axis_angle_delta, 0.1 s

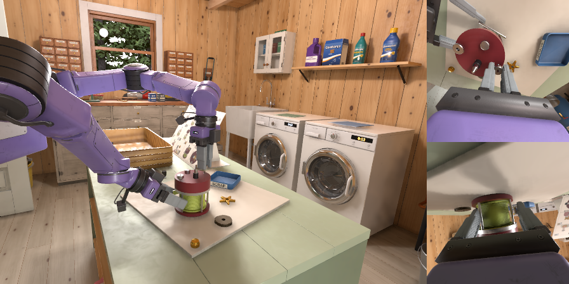R 492 203 51, 66 49 -56, -60 80 0, 80. L 572 251 149, 0 0 -100, 50 87 0, 18. Base. Camera 651 -466 394, -7 97 -23, 100 8 4

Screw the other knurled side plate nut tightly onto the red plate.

right position: 0.0 0.0 0.0; gripper: 7.0
left position: 0.0 0.1 -1.0; rotation: -0.01 0.02 -1.00 0.9; gripper: 0.0
base: 0.0 0.0 0.0
